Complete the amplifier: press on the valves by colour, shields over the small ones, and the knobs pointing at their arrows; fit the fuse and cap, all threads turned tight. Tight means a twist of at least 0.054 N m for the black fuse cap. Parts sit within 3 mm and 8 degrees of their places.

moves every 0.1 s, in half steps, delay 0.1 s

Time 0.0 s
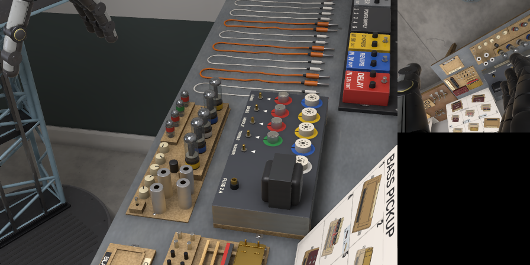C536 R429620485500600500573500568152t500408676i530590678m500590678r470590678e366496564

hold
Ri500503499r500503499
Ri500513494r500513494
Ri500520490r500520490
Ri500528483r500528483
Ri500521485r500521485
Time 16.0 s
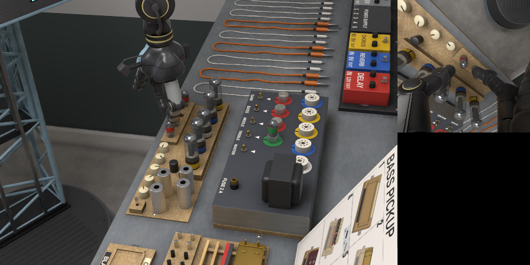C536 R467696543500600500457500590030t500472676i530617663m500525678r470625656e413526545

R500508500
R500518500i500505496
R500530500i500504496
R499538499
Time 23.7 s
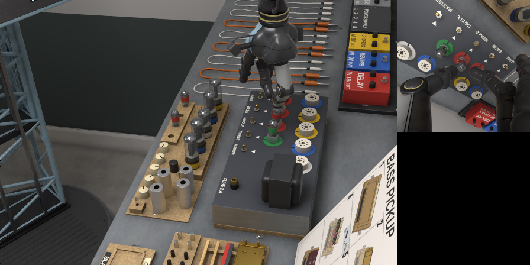C536 R526681532501600499469501595022t500476674i530601674m500521677r470597675e433548543

R401496538501530501500t500497501i500518487m500503501r500516490
R395508541501532501500i500513490r500514490
R395514541500532500500i500508494r500510492
R395514541501532501500r500507494e469446539
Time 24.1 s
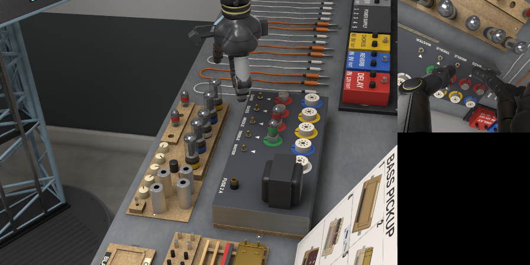C536 R503681541501600499493501600028t500473675i530623659m500525678r470620661e422531549

R395514541501532501500i500502498m500501500r500504496e470450540
R395516541500532503500
R396522540500532503500i500502498
R401530538501530501500
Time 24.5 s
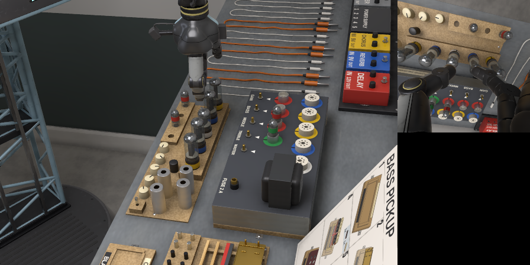C536 R482685549501600499516501599029t500473675i530622659m500525678r470624657e416521557

R422544530501522501500
R448552520501514501500
R475546509500508503500
R492532503i500503497
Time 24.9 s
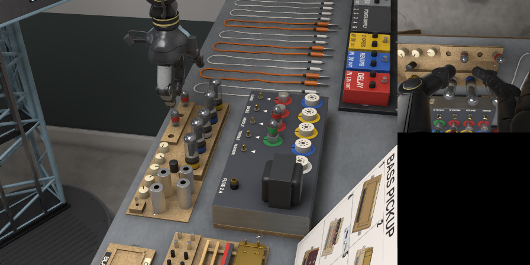C536 R470693554500600500528500596029t500473675i530622659m500525678r470624657e417521560

hold
R500504500
hold
hold
R500518500500502500500
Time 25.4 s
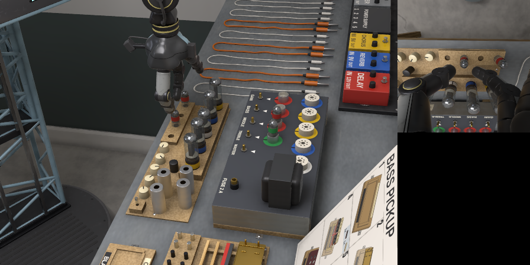C536 R470696554500600500529500596029t500473675i530622659m500525678r470624657e420523560

R499536499500506500500
R497546500
R499542501t500501500i500503498m500499500
R499528501t500504500m500495500
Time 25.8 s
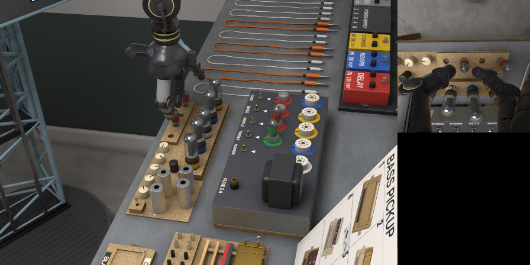C536 R470702554499600500531500595029t500473675i530622659m500525678r470624657e424527559

R500514500t500507500m500492500
Rt500503500m500497500
Rt500503500i500499501m500495499r500498502
Rt500505499i500493506m500491497r500496504
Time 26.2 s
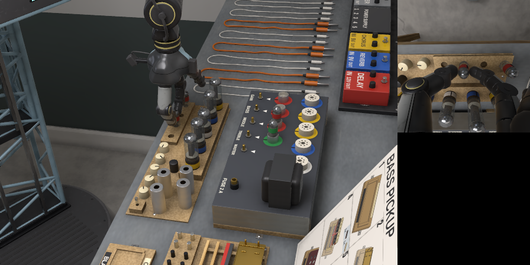C536 R470706554500600500531500595019t500478675i530624657m500520678r470624657e427530559

R500498500t500507498m500489496r500493506
R500484500i500492506r500492506
R500466500t500507498i500492506m500490497r500492506
R501436499i500492506r500492506
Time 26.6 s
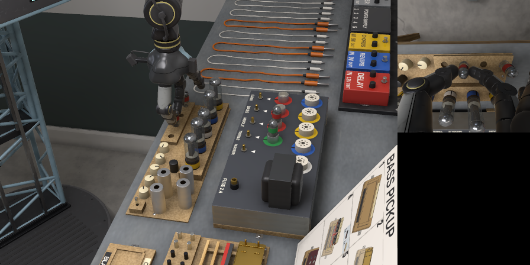C536 R470704554500600500531500595016t500479675i530616664m500518677r470617663e425528560

R504414498500498500500i500492505r500492505
R517400497500494500500i500492505r500492505
R532402495500490500500i500492505m500489496r500492505
R559418490500482500500i500492505r500492505
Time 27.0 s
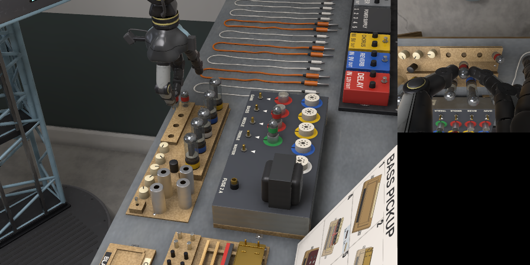C536 R472686553500600499528501596016t500479675i530606670m500519678r470607670e413517561

R580438488501474501500i500492504r500492504
R599468483501468501500r500492504e524526481
R608492481501464501500
R610506483500464500500i500497501r500496502
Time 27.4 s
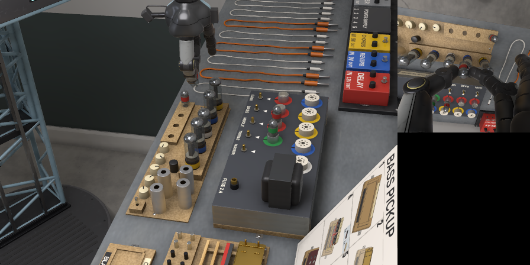C536 R489675551500600500510500600016t500479675i530597675m500519678r470598675e416521558

R610508483500464500500
R608508481500464497500
R608510481500464497500
R607514483500464497500
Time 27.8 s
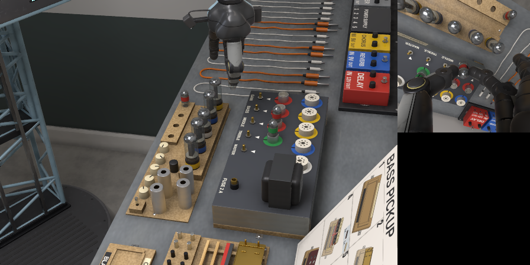C536 R508676548499600500487500599016t500479675i530595676m500519678r470595676e424530553

R603518484499466499500
R583528488499472499500
R558536491500482497500
R528536496500490497500
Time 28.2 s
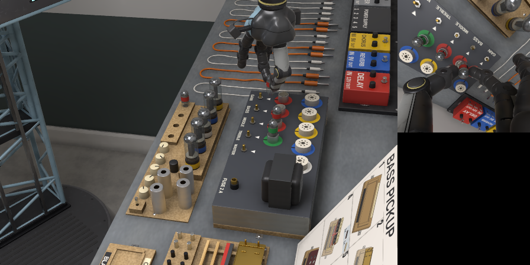C536 R529680544499600500464499593016t500479675i530595676m500519678r470595676e435546548

R507526498
R499514501
hold
hold
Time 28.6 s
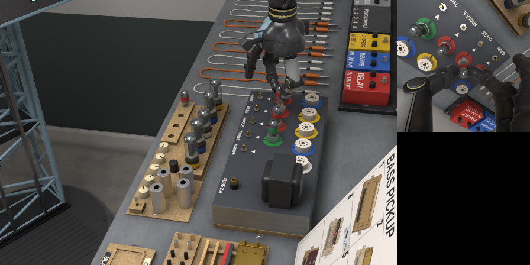C536 R533686544499600500460500591016t500479675i530595676m500519678r470595676e438552547

hold
R499500499499502499500
R500504497500504500500
R499506499500504500500
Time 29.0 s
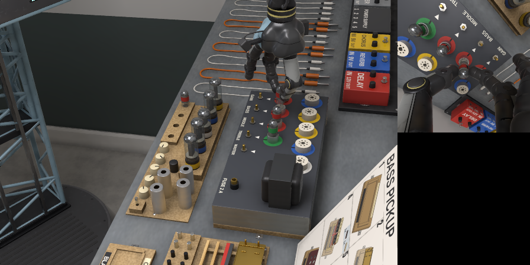C536 R533686544500600500461500592016t500479675i530595676m500519678r470595676e438551548

R500510500
R500510500
R500508500
R499508499
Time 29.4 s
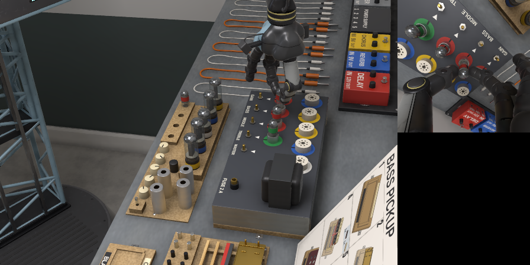C536 R533688544500600500462500592016t500479675i530595676m500519678r470595676e439552548

R499510499
R500510500
R500510500
R500508500
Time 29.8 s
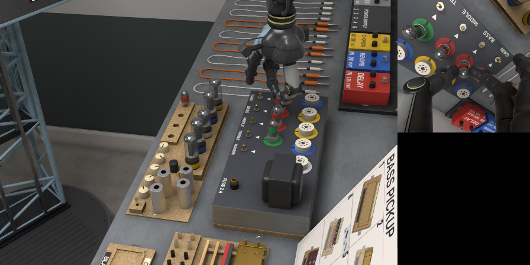C536 R533690544500600500462500592016t500479675i530595676m500519678r470595676e439553547

hold
hold
hold
Rt500513495i500504498m500480492r500504498
R499502499t500522490i500505498m500467483r500505498
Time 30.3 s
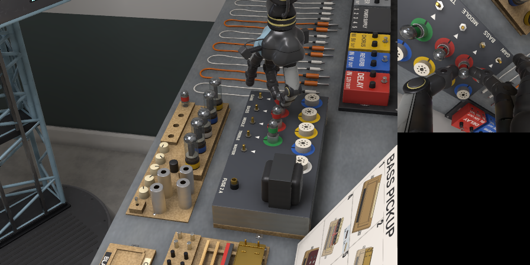C536 R533691544500600500462500592016t500479675i530595676m500519678r470595676e440554547

R499510499t500526487i500502499m500461478r500502499
R500518500t500526488i500499501m500460478r500499500
R500522500i500497501r500497501
R497526500i500497501r500498501
